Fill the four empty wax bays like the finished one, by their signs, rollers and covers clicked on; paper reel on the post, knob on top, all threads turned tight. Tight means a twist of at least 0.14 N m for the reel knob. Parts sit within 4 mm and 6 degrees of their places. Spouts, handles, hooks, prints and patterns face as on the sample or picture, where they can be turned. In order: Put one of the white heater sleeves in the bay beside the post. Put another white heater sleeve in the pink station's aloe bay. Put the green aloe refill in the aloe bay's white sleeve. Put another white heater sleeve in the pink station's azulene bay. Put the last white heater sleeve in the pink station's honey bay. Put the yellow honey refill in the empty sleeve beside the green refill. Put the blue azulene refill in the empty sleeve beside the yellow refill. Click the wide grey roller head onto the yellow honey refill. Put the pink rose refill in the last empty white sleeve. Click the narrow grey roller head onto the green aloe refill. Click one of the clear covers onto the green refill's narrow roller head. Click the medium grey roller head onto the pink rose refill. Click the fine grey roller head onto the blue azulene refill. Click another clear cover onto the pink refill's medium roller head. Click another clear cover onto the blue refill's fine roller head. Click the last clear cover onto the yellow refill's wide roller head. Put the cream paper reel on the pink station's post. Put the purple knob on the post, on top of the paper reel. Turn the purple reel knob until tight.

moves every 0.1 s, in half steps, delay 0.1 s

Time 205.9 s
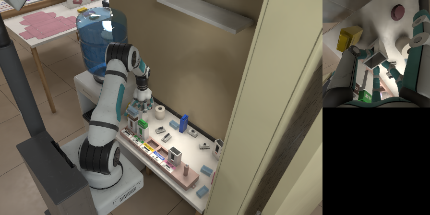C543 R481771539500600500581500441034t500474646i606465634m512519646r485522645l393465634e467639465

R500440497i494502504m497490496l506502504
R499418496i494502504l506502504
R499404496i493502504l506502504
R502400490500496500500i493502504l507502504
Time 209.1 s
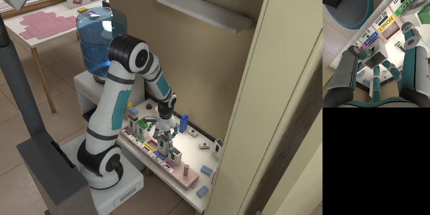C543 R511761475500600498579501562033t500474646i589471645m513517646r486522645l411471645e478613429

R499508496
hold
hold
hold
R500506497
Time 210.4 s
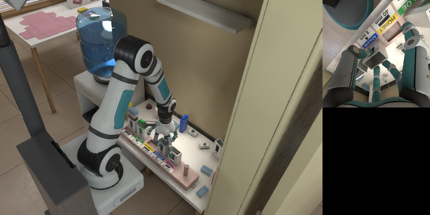C543 R511768475500600498579501562036t500472647i589471645m514519647r485523645l411471645e482617434

Rt500497500m502502500r497502500
Rt500494500i508498496m505506500r496505501l492497496
Rt500495500i513496493m505507500r496505501l485495491
Rt500498500i513496492m504506500r497503501l482494488
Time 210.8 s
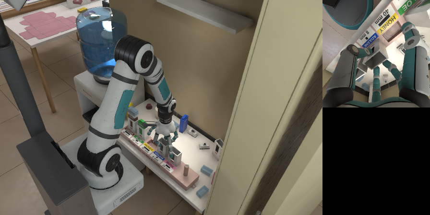C543 R511768475500600498579501562042t500469647i590471644m516521646r483525646l409471645e482617434

R500496497i513496491
R500486497i511496491r500499500l490497492
R506474498l494498495
R526464497500502500500i506498495l496498496
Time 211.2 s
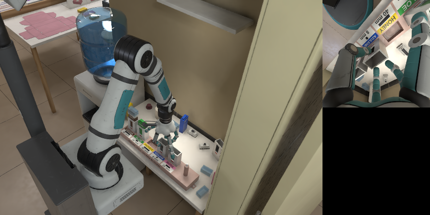C543 R511767475500600498579501562051t500467647i607465634m520526647r480527646l392465633e481617434

R550460498502504499500
R580472497503506497500l498500499
R604488497503508497500l499500499
R615496499502510496500r499500500
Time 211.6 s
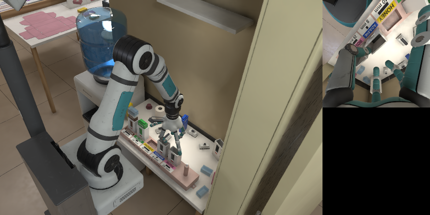C543 R522760475501600499580500559050t500467647i612463629m520527647r481527646l388463629e483615429

R618498499503510495500
R617498497503508495500
R618498496503508495500
R618500496503510495500
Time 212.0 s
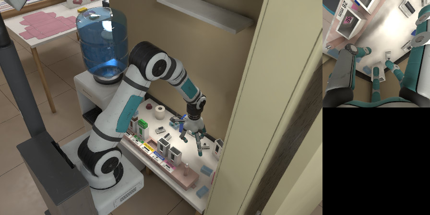C543 R548760475503600501584496554050t500467647i613463629m520527647r480527646l388464629e495621429

R617500497503510495500
R610498498503508495500
R596498497502506496500
R567506497503504497500
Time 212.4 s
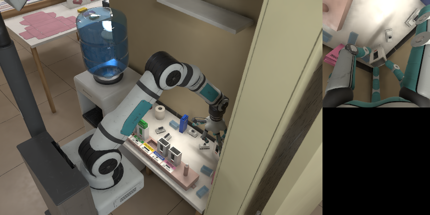C543 R574760475506600503588493548050t500467647i613463629m520527647r480527646l388464629e507630430

R538512500503504497500
R514512499
R502508499
R499502498
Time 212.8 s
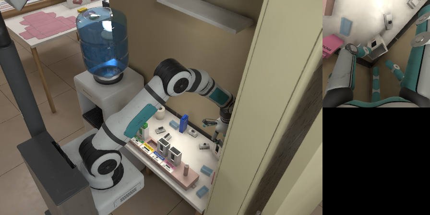C543 R584762475507600504589492545050t500467647i613463629m520527647r480527646l388464629e512635430

hold
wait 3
R497500500
hold
hold
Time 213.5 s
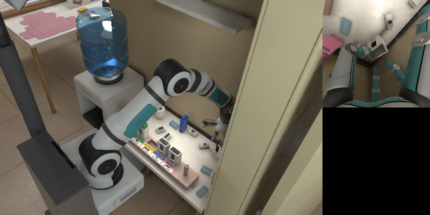C543 R584763475508600504589491545050t500467647i613463629m520527647r480527646l388464629e512636430

hold
R499504498
R499512498
R500518500
R500522500499500498500
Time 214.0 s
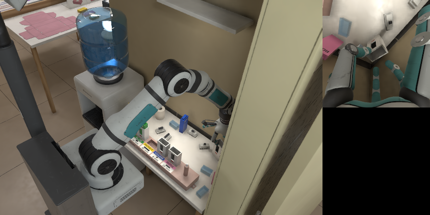C543 R584764475508600504589491545050t500467647i613463629m520527647r480527646l388464629e513636430

R499522498
R497518497500500500500t500502500m499499500r501499500
R499512496t500505500m497496500r503497500
R500506497
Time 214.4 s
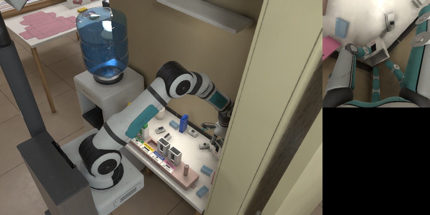C543 R584769475508600504589491545050t500467647i613463629m520527647r480527646l388464629e514639432

R499502498t500505500m497496500r503497500
Rt500505500m497496500r503496500
Rt500505500m497496500
Rt500505500m500499500r503496500
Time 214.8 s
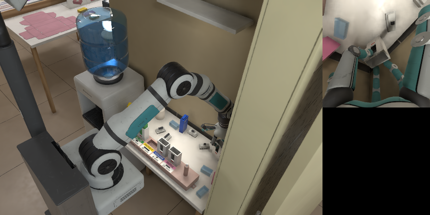C543 R584770475508600504589491545038t500474647i613463629m516522647r484523646l388464629e515640432

Rt500502499m499498499r501499499
Rt500506497i498501502m496495497r503496498l501500502
Rt500509495i494502505m494491495r504493496l504501503
Rt500511494m494491495r505492496l506502505
R499496498t500511495i494502505r505492496l506502505
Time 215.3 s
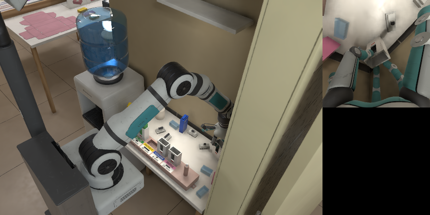C543 R584770475508600504589491545036t500475647i611464631m515522646r485522646l388464630e515640432

R484486500500498500500i494502505l506502505
R464470504500496500500i494502505l506502505
R434442508500492500500i494502504l506502504
R405420511498490501500i494502504l506502504
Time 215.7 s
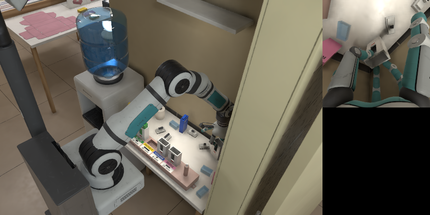C543 R579766476508600504588491547035t500476646i603467638m515521646r485521646l397466637e509633431

R386406513498488501500i493502504l506502504
R379402514498486501500i493502504m496491497r504492497l507502504
R379400514500486503500i493502504l507502504
R379404514500488503500i494502503l507502504
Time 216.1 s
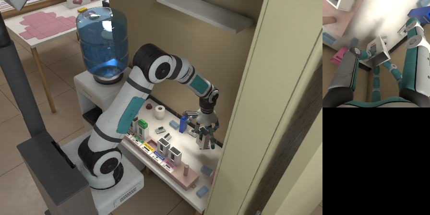C543 R554746479508600504583491555034t500476646i595469642m515521646r485521646l404469641e488615425

R376418513500488503500
R376436513500486503500
R379460514498486504500i498501501l502501501
R379484514498486504500
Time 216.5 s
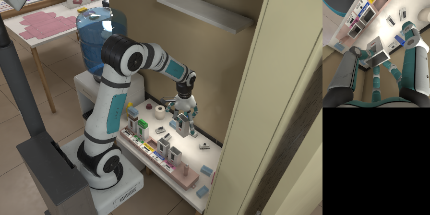C543 R527730483507600504577492563034t500476646i590471644m515521647r486521646l410470645e470606416

R385508514500486503500
R394528512500488503500
R417556509500492503500
R445578506501494502500
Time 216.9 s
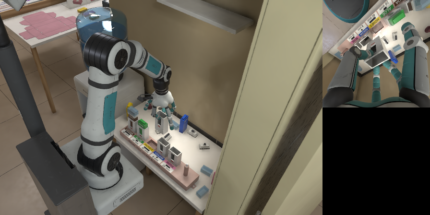C543 R505732486505600504571493570034t500476646i589471645m515521647r486521646l410471645e464605414

R474586500
R493582498
R500566497m496491496r503492497
R500546497
